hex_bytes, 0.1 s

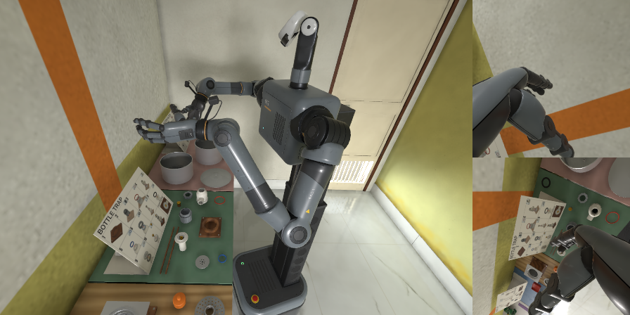R -227 402 906, -34 16 -93, -15 96 22, 96, tips 17 -13 122, 29 106 123, 6 107 125, -13 40 67. L -230 252 607, -75 -14 65, 66 -22 72, 96, tips 17 13 122, 29 -106 123, 6 -107 125, -18 -107 121. Base. Camera 930, 2 54 84, 100 -4 0

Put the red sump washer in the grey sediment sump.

7798798798CE7DE96B000800800800800800800800800800800800800800800800800800800000800800800800800800800800800800800800800800800
